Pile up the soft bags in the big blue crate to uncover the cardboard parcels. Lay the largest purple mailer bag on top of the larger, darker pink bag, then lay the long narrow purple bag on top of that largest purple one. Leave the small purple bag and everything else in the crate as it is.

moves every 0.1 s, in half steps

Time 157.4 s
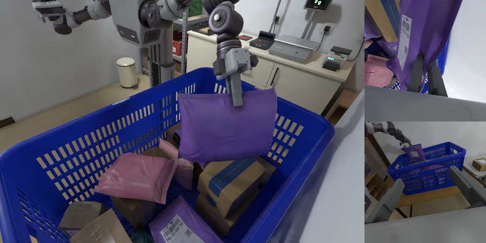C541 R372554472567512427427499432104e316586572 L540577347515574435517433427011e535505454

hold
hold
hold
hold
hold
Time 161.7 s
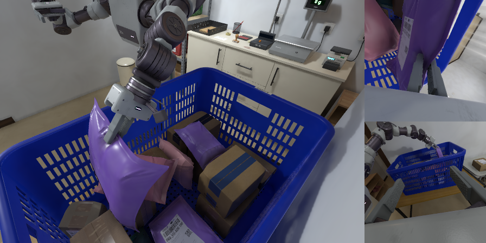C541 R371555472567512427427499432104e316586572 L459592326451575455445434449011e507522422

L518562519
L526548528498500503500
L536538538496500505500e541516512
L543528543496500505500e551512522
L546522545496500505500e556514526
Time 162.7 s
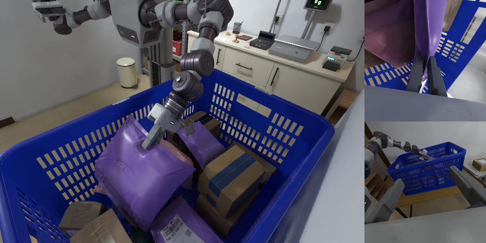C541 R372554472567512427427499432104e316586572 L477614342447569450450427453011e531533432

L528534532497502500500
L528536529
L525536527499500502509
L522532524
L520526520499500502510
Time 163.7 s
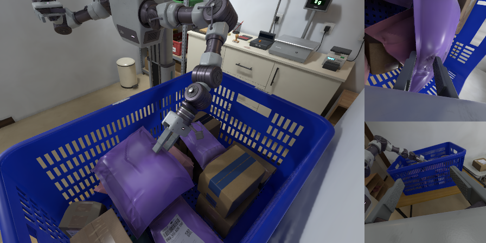C541 R371554472567512427427499432104e316586572 L484626350445567449451425454040e535537435

L510476513500500500524
L520464523
L528456529500500500517
L530454530
L526462528
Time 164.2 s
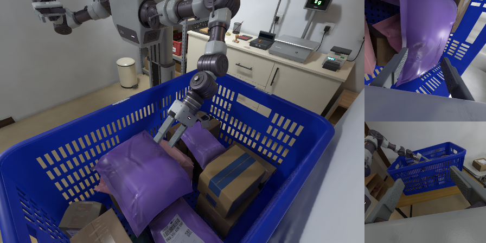C541 R372554473567512427427499432104e316586572 L490617355446567449451426454074e536526439

L515478517
L505492506
hold
hold
hold
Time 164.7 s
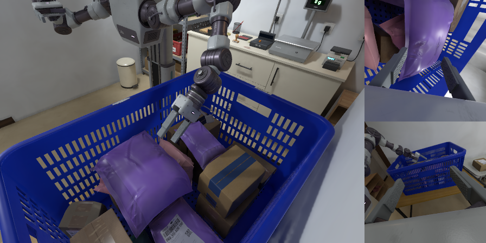C541 R372554472567512427427499432104e316586572 L492615356446567449451426454074e536524441

hold
hold
hold
hold
hold
L523504520505506494508
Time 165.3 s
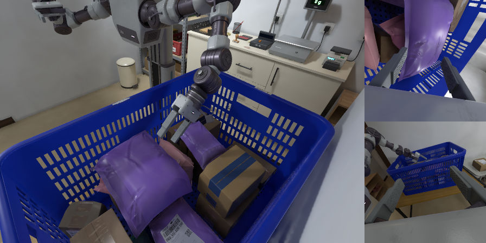C541 R371554472567512427427499432104e316586572 L492615357445567450451426454074e536524441

L547510541510512487520
L572514558513516483500
L581520568516520479520e488474503
L584526568514520478500
L576532562513518480503
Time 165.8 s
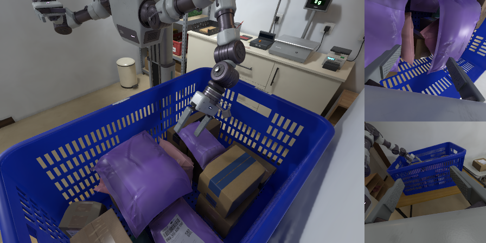C541 R372554473567512427427499432104e316586572 L511620372452581467432442455103e534518442

L556538548510512487500
L537542534506504492500
L526534528504500495500
L525518527502500497500
L525500527502500497500
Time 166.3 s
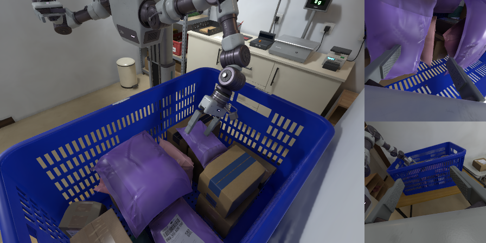C541 R371554472567512427427499432104e316586572 L521628380456585473427448455103e535520442

L526488525502500497500
L532482527
L543484533501500498500
L558498540
L565512543
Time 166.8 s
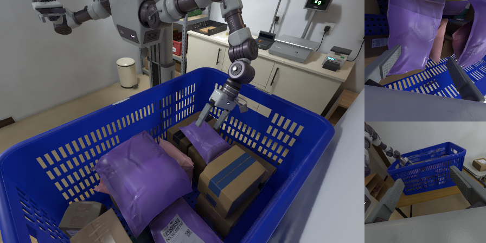C541 R371554473567512427427499432104e316586572 L530626387457586474427450454103e537517446

L558516540
L547514531
L527506518
hold
hold
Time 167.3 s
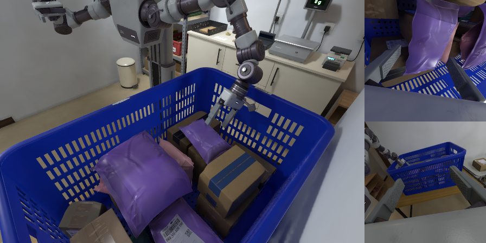C541 R372554472567512427427499432104e316586572 L540629393457586474427449455103e541521448

hold
hold
hold
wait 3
L494516495
L486536489498502499500
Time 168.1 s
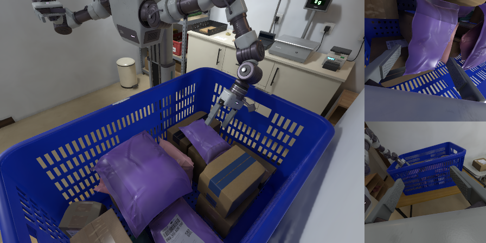C541 R371554473567512427427499432104e316586572 L540630393457586474427450454103e541522448

L480546487
L479542488
L479542488
L477540490
L477540490
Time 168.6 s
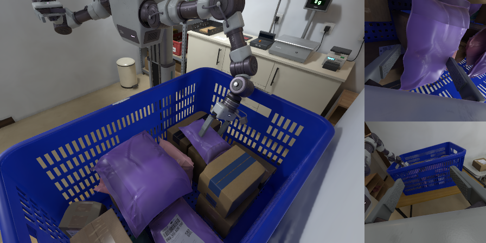C541 R372554472567512427427499432104e316586572 L535641389457586474426450455103e541531443

L481538493500500500486
L493526499502500497500
L507514508505500494472
L514508511506500492500
L515508514506500492472
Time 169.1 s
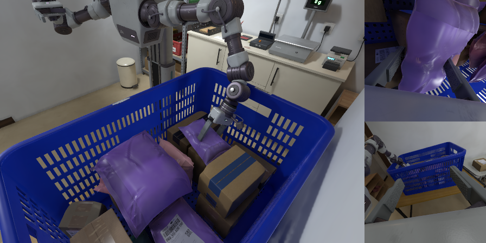C541 R371554473567512427427499432104e316586572 L532646388457587474426450456086e541534442

L517504513506500489500
L519502515507500488490
L519498515509500489490
L518498516509500489490
L516496515509500489490
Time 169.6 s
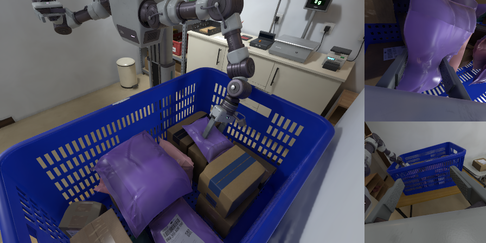C541 R371554473567512427427499432104e316586572 L535645390462590477423456454063e540530442

L516494512507500488490
L514492511506500489490
L511490509506500492490
L507488508505500494490
L505484504502500497490
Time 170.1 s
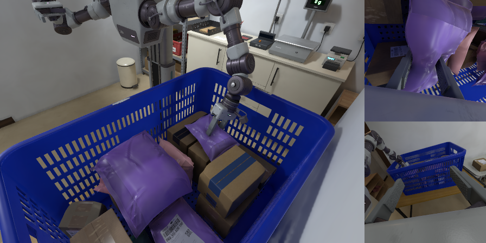C541 R372554472567512427427499432104e316586572 L538643391468593481420463453047e538526442

L497472498499500502490
L489456491496500505490
L478428483493500509490e490460513
L471404475492500514490
L466394471491500515490
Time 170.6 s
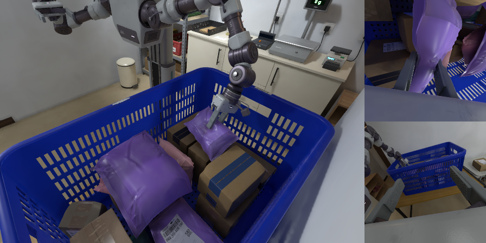C541 R372554472567512427427499432104e316586572 L534629387462590477423456454033e537518445

L466392471489500517490
L472410478491500515500
L481432485493500512500
L491464493
L497486498498500503492
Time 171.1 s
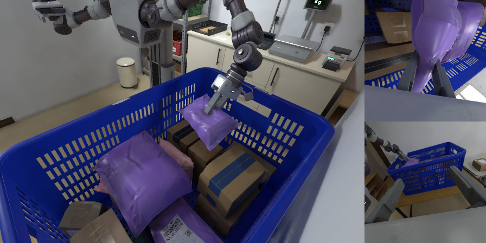C541 R372554473567512427427499432104e316586572 L528609382453583471428445457029e537510452

L499498502
hold
hold
hold
hold
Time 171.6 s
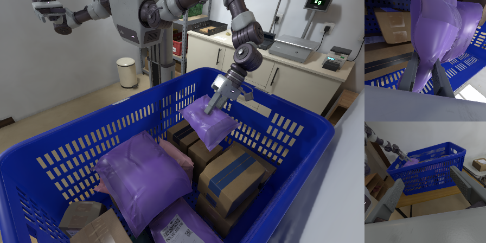C541 R372554472567512427427499432104e316586572 L528609382453583471429444457027e538511452

L498496503
hold
hold
hold
hold
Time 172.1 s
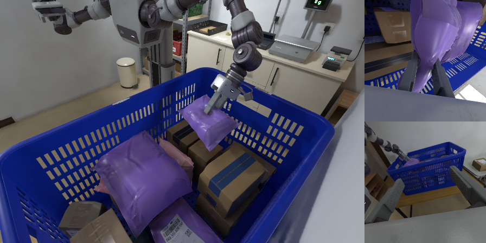C541 R371554472567512427427499432104e316586572 L528609382453583471429444457027e538510452

hold
hold
hold
L475490490498496503500
L447480477497494508500
L423472466495490509500
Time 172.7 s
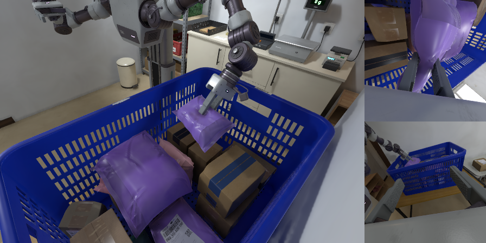C541 R372554473567512427427499432104e316586572 L523608379451582469431442456027e537510452

L409470455493488509500
L404474444493490509500
L407480438493494509500e477512464
L411488431494496508500
L414494428494498508500
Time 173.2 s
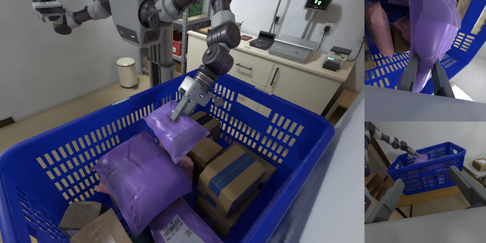C541 R371554472567512427427499432104e316586572 L496603361447576461439435455027e531510445

L415496427494500508500
L419500428494500508500
L429514438494500508500
L442530450
L468542470496498502500
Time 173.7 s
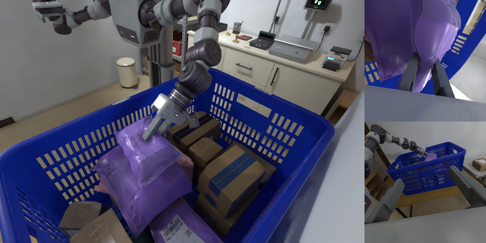C541 R371554472567512427427499432104e316586572 L477608344443571459443430457027e525523432

L485548486e483542469
L495548496
L497540500499500502500
L499524502
L500508503
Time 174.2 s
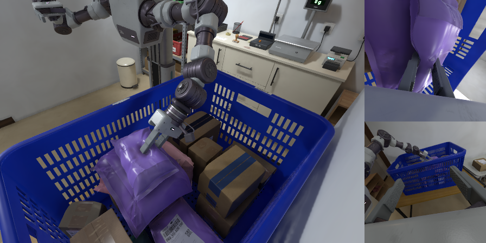C541 R372554473567512427427499432104e316586572 L476618342443570458444429458027e524532427

hold
hold
hold
L496494502500500497510
L491490498500500497523
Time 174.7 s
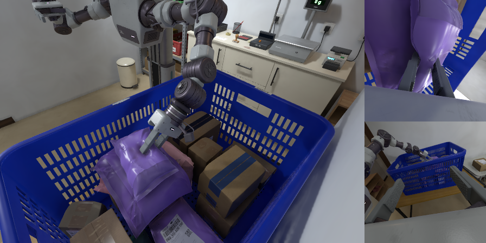C541 R372554472567512427427499432104e316586572 L475618342443571458443429458027e523532427

L488486496
L491484498500500500534
L507478511
L526470525500500500530
L537462534
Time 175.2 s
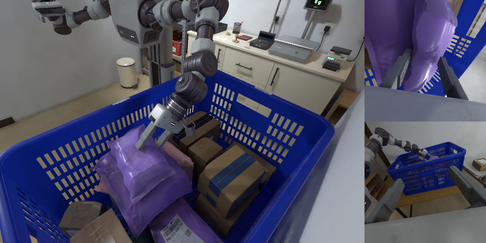C541 R371554472567512427427499432104e316586572 L477613344444571458443430457061e524528429

L538456539498502499525
L535440543501502496500
L533420543505500494517
L531406544506500492500e492416547
L530402546506500492511e488418549
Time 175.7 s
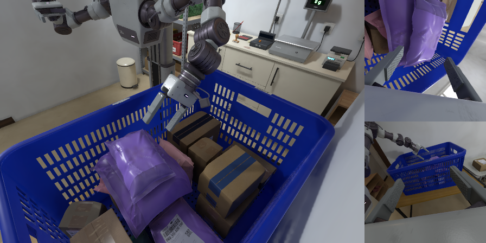C541 R371554472567512427427499432104e316586572 L487594354447574460440433456092e527512440

L530400546506500492500
L530404543506500492508
L523422536505502494500
L516442528505502496500
L508470516504500498500
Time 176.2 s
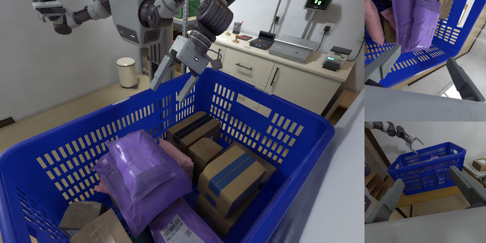C541 R372554473567512427427499432104e316586572 L493574363450579463437438453103e526496453

L504488505501500498500
L499498502
hold
L499498504
hold
hold
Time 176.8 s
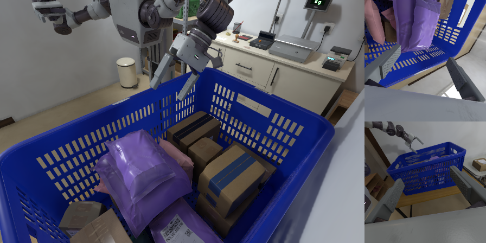C541 R372554472567512427427499432104e316586572 L493574363451579463436439453103e525495454

hold
hold
hold
hold
hold
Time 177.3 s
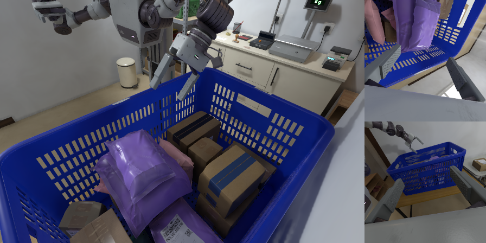C541 R371554472567512427427499432104e316586572 L493574363451579463436439453103e525495454

hold
hold
hold
hold
hold
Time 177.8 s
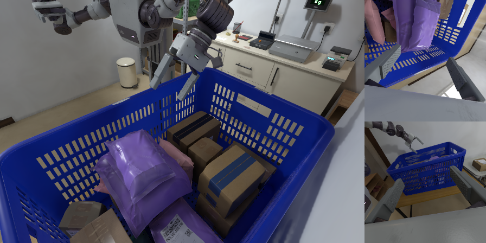C541 R371554472567512427427499432104e316586572 L493574363451579463436439453103e525495454

done
